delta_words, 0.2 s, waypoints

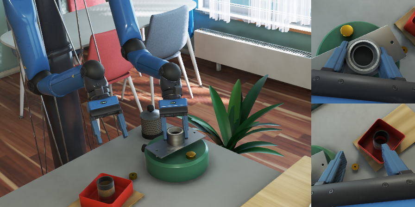R -184 732 1247, 25 75 -61, -93 0 -38, 72. L 13 793 1335, 3 73 -69, -100 0 -3, 59. Base. Camera 912, -3 45 89, 100 7 0

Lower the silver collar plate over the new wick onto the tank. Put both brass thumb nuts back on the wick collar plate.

R right 0 L down 3 away 1 tipaway 0 close 10 B500500500
